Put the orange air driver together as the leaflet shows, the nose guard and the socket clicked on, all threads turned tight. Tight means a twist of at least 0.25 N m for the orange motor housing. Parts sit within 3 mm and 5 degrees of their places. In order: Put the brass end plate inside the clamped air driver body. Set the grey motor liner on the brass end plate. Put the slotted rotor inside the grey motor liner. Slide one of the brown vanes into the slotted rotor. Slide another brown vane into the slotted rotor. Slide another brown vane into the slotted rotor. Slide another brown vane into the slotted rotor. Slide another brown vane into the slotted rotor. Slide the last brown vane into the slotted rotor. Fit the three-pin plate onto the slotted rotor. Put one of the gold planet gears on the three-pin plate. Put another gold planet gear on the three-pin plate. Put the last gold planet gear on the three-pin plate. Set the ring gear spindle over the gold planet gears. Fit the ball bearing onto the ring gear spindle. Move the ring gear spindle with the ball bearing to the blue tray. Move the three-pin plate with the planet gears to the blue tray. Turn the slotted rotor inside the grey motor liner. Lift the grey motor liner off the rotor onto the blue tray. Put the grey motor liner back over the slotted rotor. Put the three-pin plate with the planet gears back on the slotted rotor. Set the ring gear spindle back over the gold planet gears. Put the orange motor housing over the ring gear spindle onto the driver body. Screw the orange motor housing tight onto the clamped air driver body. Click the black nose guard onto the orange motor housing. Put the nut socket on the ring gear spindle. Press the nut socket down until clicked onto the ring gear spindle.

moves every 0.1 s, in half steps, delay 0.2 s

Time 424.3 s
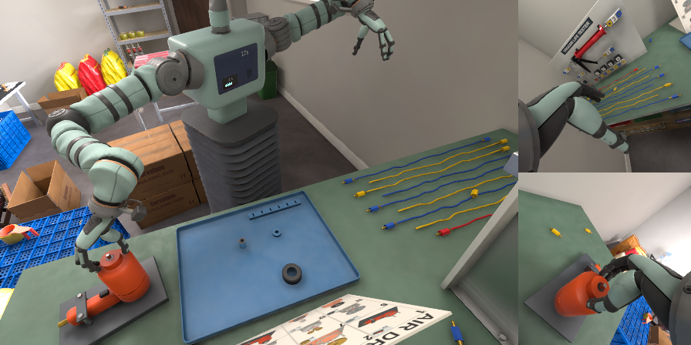C540 R408616322500600500421500439046t513510605i521569605m505569605e373571388 L578565449500600500433500575081t513510603i518411604m503410605e585538536

R498496504499398501500
R497496503497396500500t499500500
R499496501497398500500
R499496501499398501500e495534524
R500498503499396501500
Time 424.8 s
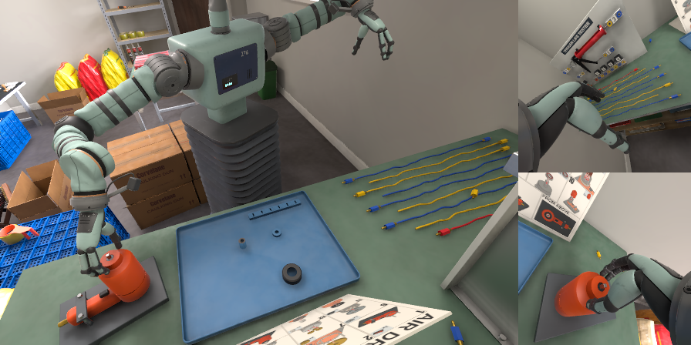C540 R408616322500600501498501400047t513510605i520569605m505569605e363582402 L578565449500600500433500575081t513510603i518411604m503410605e585538536

R501498501500396500500e518520487
R500496500500398500500
R500496503499396501500
R501496504499396501500
R501496501500398500500e559478431
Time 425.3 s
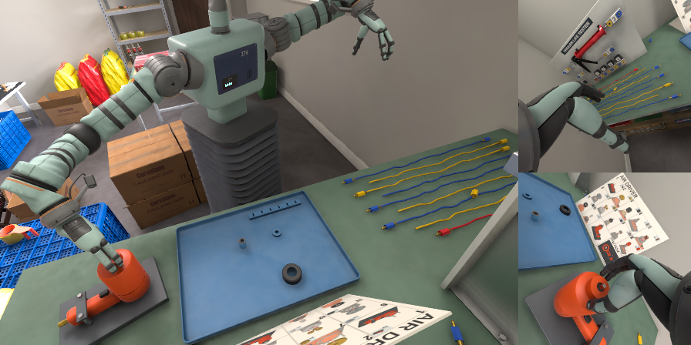C540 R408616322500600501581500442047t512510605i520569605m505569605e365588402 L578565449500600500433500575081t513510603i518411604m503410605e585538536

R501496501500398500500
R501494504500400500500
R500494503499416501500
R500494503499436501500
R498494504499464501500
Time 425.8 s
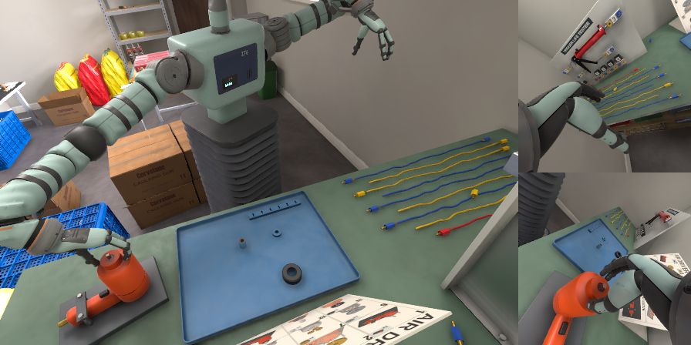C540 R408616322501600500594499533047t512510605i520569605m505569605e381581385 L578565448500600500433500575081t513510603i518411604m503410605e585538536

hold
hold
hold
hold
hold
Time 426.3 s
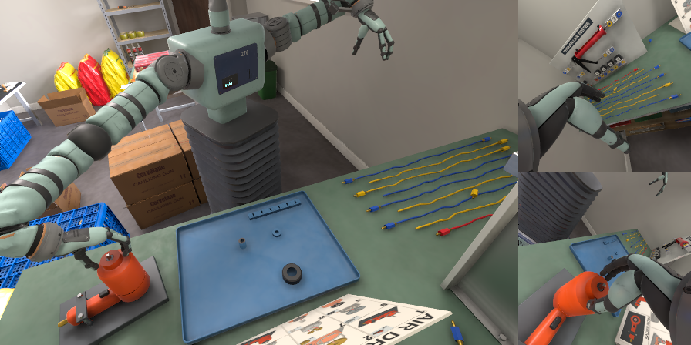C540 R408616322500600499584500554047t512510605i520569605m505569605e389577379 L578565449500600500433500575081t513510603i518411604m503410605e585538536

R501500504501502501500t500505500i500495500m500495500
R501502504500504500500
R501500504500506500500i500495500m500495500
R500498503500510500500t500504500i500495500m500495500
R500496503500520500500t500504500i500495500m500495500
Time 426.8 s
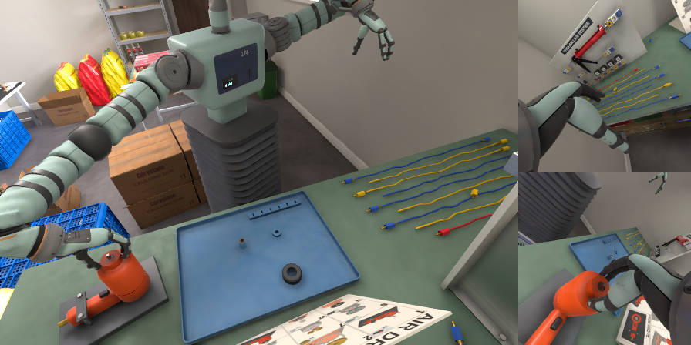C540 R408617322500600500585500552039t512513605i520565605m505565606e388578379 L578565448500600500433500575081t513510603i518411604m503410605e585538536

R500496503500530500500t500504500i500500501m500494500
R498496504500544500500i500499499m500499499
R498498504500560500500t502508498i499496499m500497498e451526541
R498498504499578499500t503514497i499494498m500495497
R498496504499592499500t504514497m500494498e439532564
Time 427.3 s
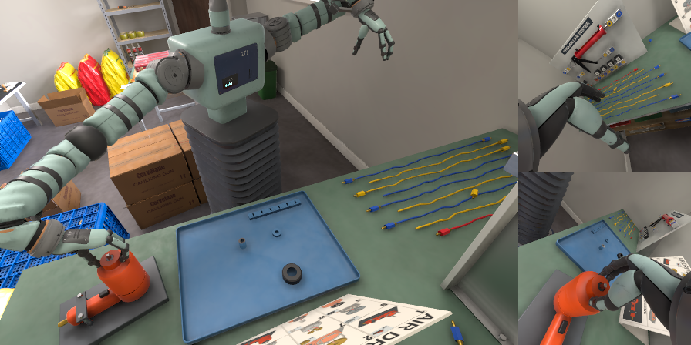C540 R408617322499600500597500525035t511515605i520563605m505562606e382580384 L578565448500600500433500575081t513510603i518411604m503410605e585538536

R500494506500596500500t504514497i499494499m500493498
R501496504499596499500t504513498
R501496504499598499500e459508553
R501494504499598499500
R501494504499596499500e476484524
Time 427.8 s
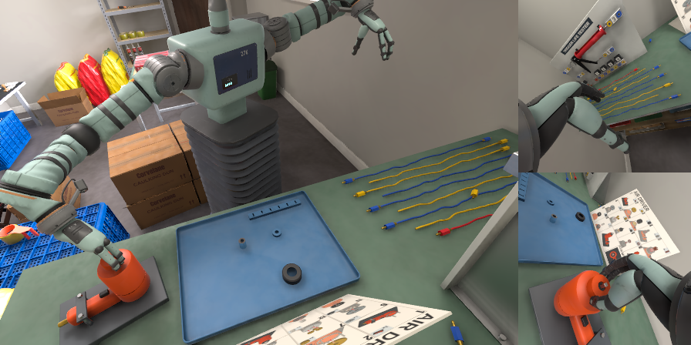C540 R408617322499600500581501442033t511517604i520562605m505562605e366586400 L578565448500600500433500575081t513510603i518411604m503410605e585538536

R501496504499596499500
R503496503500598500500
R504496504500598500500
R503496503500598500500e520464460
R503496503500598500500
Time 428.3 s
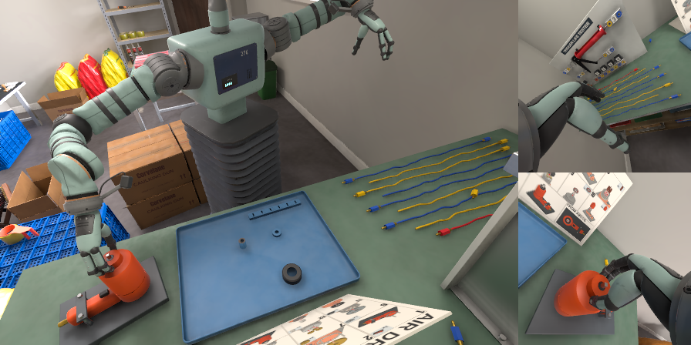C540 R408617322500600501503501400033t512517604i520562605m505562605e361581405 L578565449500600500433500575081t513510603i518411604m503410605e585538536

R503496503500598500500
R501496501500594500500
R500494503500580503500
R500494503500562503500t505513497i500493499
R501494501500536500500
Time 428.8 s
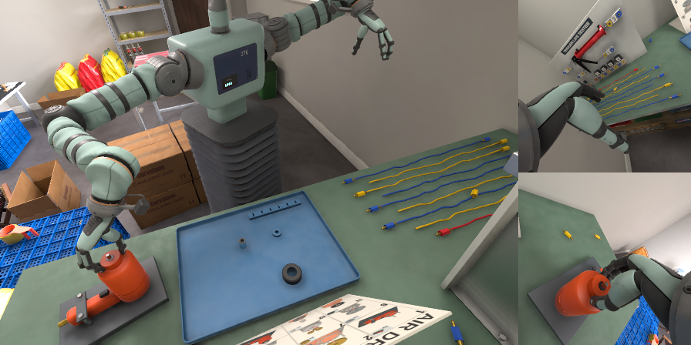C540 R408617322501600500424500435033t511517604i520563605m505562605e370569391 L578565449500600500433500575081t513510603i518411604m503410605e585538536

hold
hold
hold
Rt504510499i499494500m500494499
R500492500t501503500i500498500m500498500
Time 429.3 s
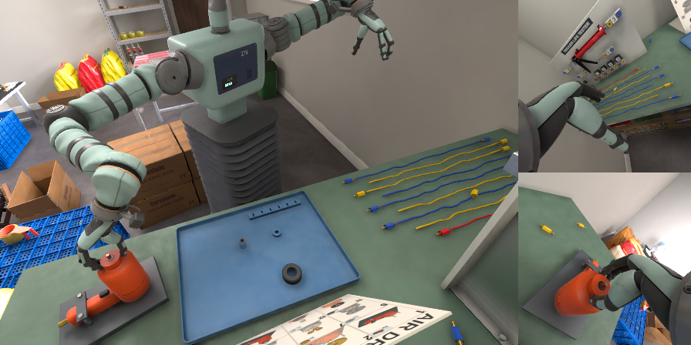C540 R408617323500600500412500453033t512517604i521563605m505562605e375568386 L578565449500600500433500575081t513510603i518411604m503410605e585538536

Rt500499500i500501500m500501500
R501492501t500499500m500501500
R501492501500494500500t500499500i500502500m500502500
R500492503500486500500t500498500i500502500m500502500e493508507
R498494504500472500500t501494500i500505500m500505500
R498496504500452500500t501495500m500505500
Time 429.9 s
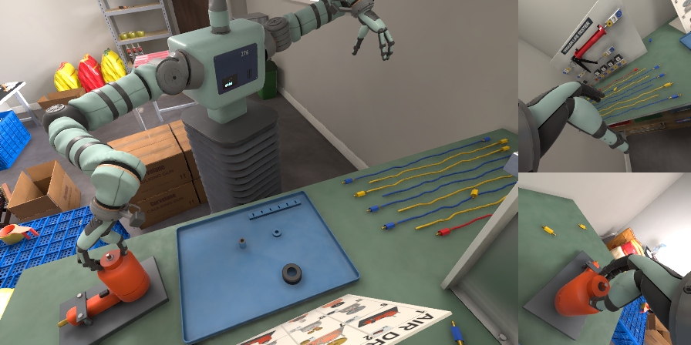C540 R408616322500600500413500450037t511515604i521565605m505565605e375567387 L578565448500600500433500575081t513510603i518411604m503410605e585538536

R500498503500428500500m500503500
R500498503500408500500e453538553
R497496503497400500500
R497494503497398500500
R499496501499396501500
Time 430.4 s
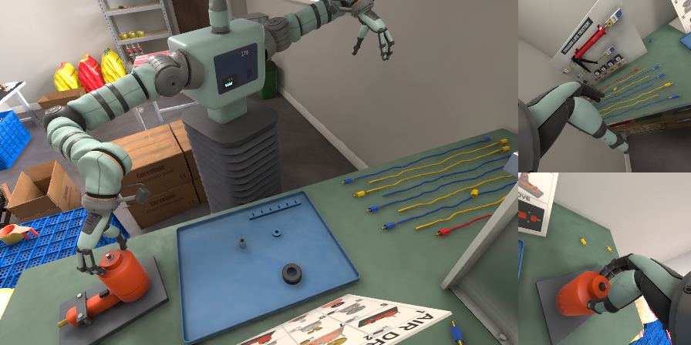C540 R408616322500600501460501409047t512510604i521569605m505569605e366572396 L578565449500600500433500575081t513510603i518411604m503410605e585538536

R499498501499396501500e493540525
R499496501500398500500
R501496501500396500500
R501496501497396500500e530520467
R500496503497396500500
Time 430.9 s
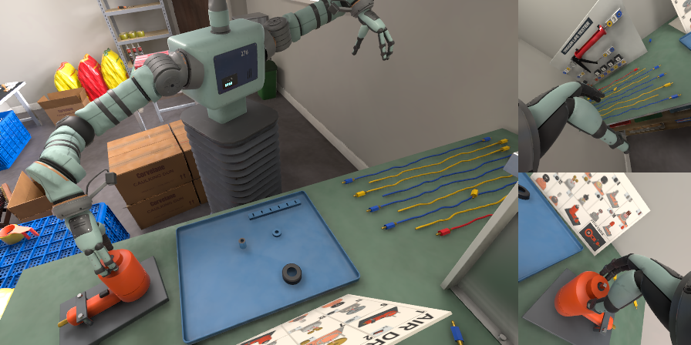C540 R408616322500600501553501415047t512510604i521569605m505569605e361583406 L578565449500600500433500575081t513510603i518411604m503410605e585538536

R500498503500396500500
R501496501500398500500
R503494503499398501500
R501494504499400501500
R500494503499416501500
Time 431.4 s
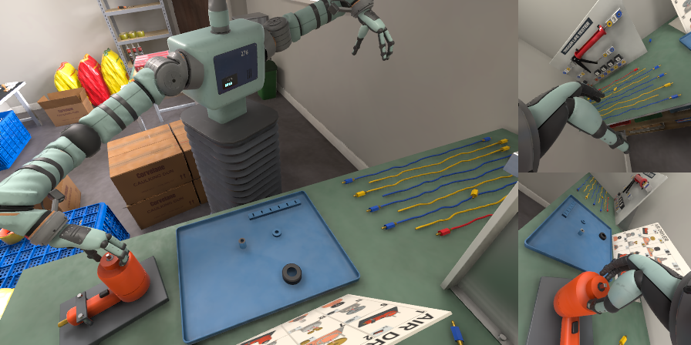C540 R408617322500600500600500497047t512510604i521569605m505569605e372583393 L578565448500600500433500575081t513510603i518411604m503410605e585538536

R500494503499436501500
R498496504500464503500
hold
hold
R498496504500500500500
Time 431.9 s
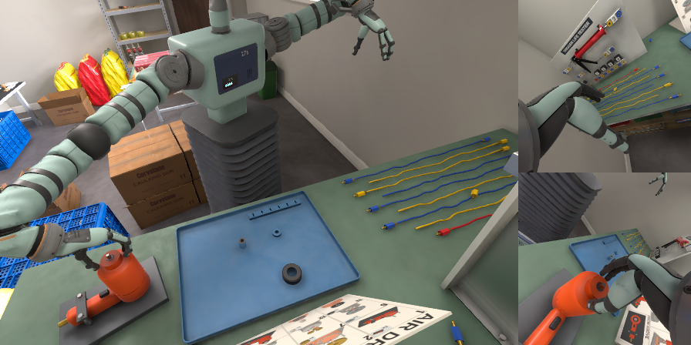C540 R408616322500600500584500554047t512510604i521569605m505569605e388577379 L578565448500600500433500575081t513510603i518411604m503410605e585538536

R500496503
hold
Rt501504500i499497500m500497500
R501500504500504500500t501506500i499495500m500495500
R501502504500506500500m500495500
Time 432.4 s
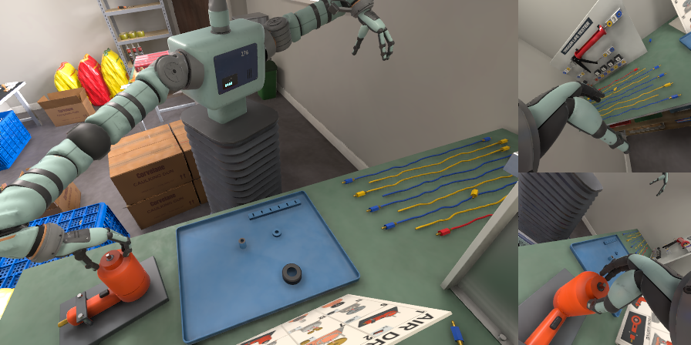C540 R408616322500600500584500554047t512510604i521569605m505569605e389577379 L578565448500600500433500575081t513510603i518411604m503410605e585538536

R498500504500506500500t500505500i500495500m500495500
R498498504500508500500t500499500i500495500m500495500
R501496504500518500500i500495500m500495500
R500496503500530500500t501502500i500499500m500499500
R500496503500546500500t501510499i500498500m500498499e463522531
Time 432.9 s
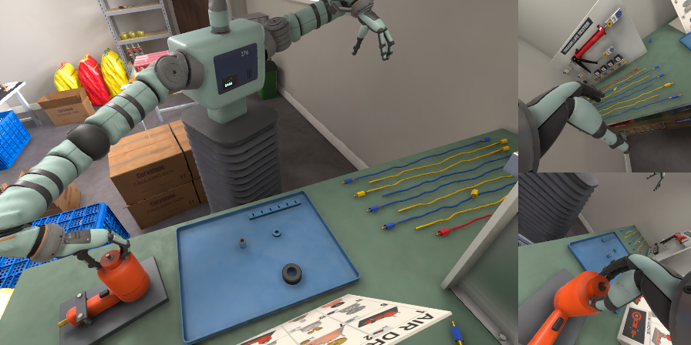C540 R408617322500600500588500548036t512514605i520563606m505563606e387578380 L578565449500600500433500575081t513510603i518411604m503410605e585538536

R500496503500562500500t501514498i499495499m500495498
R500498503499578499500t501512498
R500496503499590499500t502509499i499496499
R498496504500596500500
R500496503500596500500t502510498i499495499e452512560
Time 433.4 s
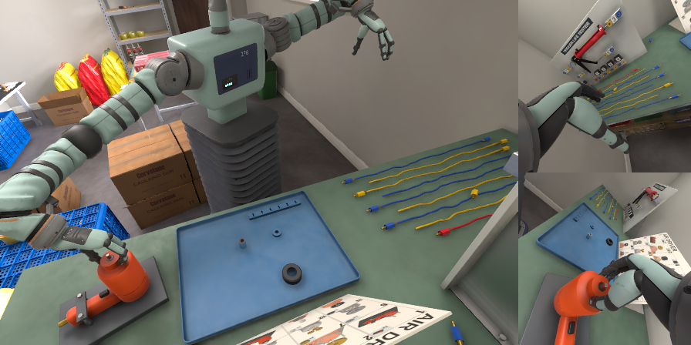C540 R408617322499600500600501493034t512516604i520562605m506562605e375582390 L578565448500600500433500575081t513510603i518411604m503410605e585538536

R500496503499596499500t503511498i499494499m500493498
R500496503499596499500t503512498
R500496503499596499500i499493499e476474521
R501496504499596499500m499493498
R501496504500596500500
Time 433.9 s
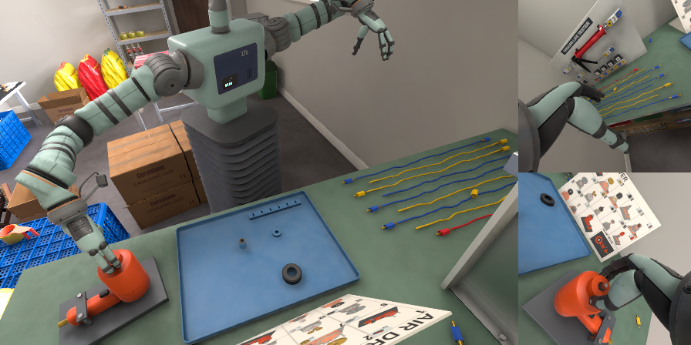C540 R408617322499600500555501416034t512516604i520562605m506563605e361582405 L578565449500600500433500575081t513510603i518411604m503410605e585538536

R501496504500598500500e514460468
R501496504500598500500
R503498503500596500500
R501498504503598500500
R498496504501596501500e557468440 Le500500500
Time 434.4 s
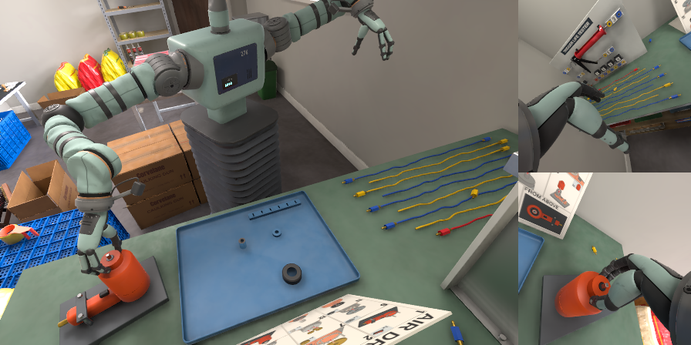C540 R408617322501600500467500406033t511517604i520562605m505563605e362572400 L578565448500600500433500575081t513510603i518411604m503410605e585538536

R497496503501582501500
R500494503501562501500
R500494503501534501500
hold
hold
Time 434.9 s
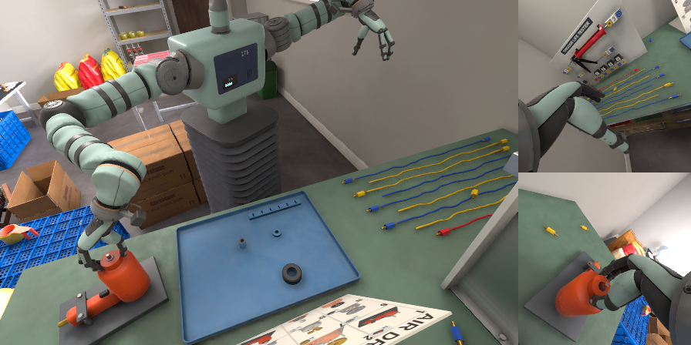C540 R408617322500600499412500452033t512517604i520562606m505563605e375565387 L578565448500600500433500575081t513510603i518411604m503410605e585538536

hold
R500494503t502508499i499494499m500494499
Rt501503500i500498500m500498500
R500492503t500499500i500501500m500501500
Rt500499500i500502500m500501500
R500492503500494500500t500498500i500502500m500502500
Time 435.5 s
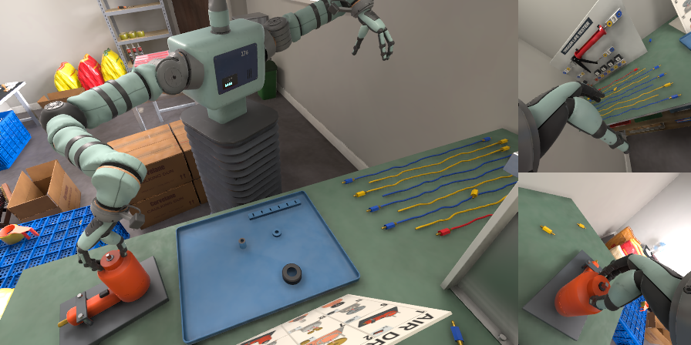C540 R408617322500600500412500453035t512516605i520563606m505563606e376565386 L578565448500600500433500575081t513510603i518411604m503410605e585538536

R498494504500486500500t500498500i500502500m500502500
R498496504500472500500t500494500i500505500m500506500
R500496503500454500500t501495500m500504500e472500526
R500498503500428500500
R498498504500406500500e446524554
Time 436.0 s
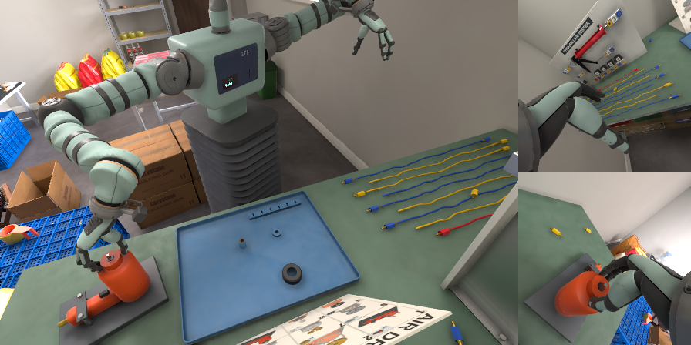C540 R408616322500600500421500439043t512512605i520567606m505568606e373564388 L578565449500600500433500575081t513510603i518411604m503410605e585538536

R498496504500398500500m501500500
R499494501499398499500
R499494501497398500500
R497498503497398500500
R497498503500398500500
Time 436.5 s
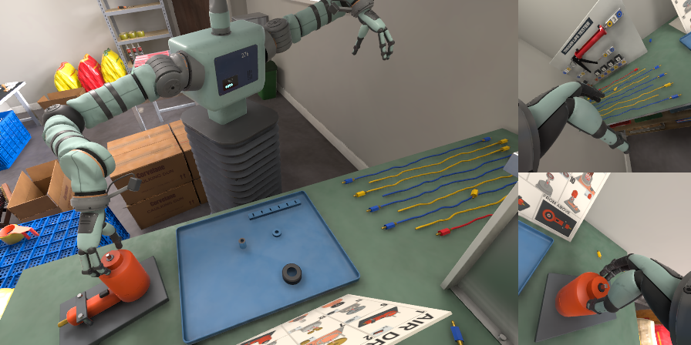C540 R408616322500600501498501400047t513509605i520569606m506569606e361573402 L578564449500600500433500575081t513510603i518411604m503410605e585539536

R499498501499398501500
R500496500499396501500
R501496501500396500500
R503496503500396500500e554506440
R501496504499396499500
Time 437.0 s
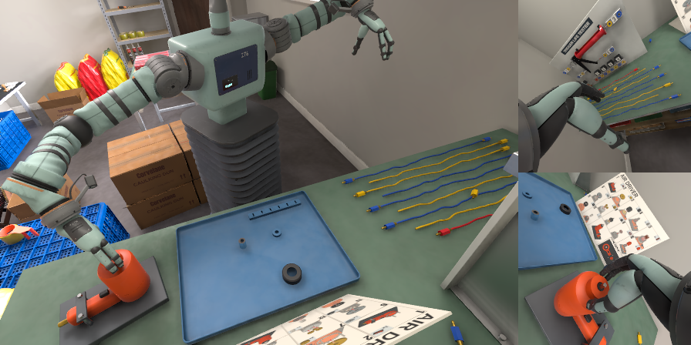C540 R408616322499600501581501442047t513509605i520569606m506569606e362581403 L578565449500600500433500575081t513510603i518411604m503410605e585538536

R501496504499396499500
R500496503499400501500
R501494501499416501500
R500494503500436503500
R498494504500464503500
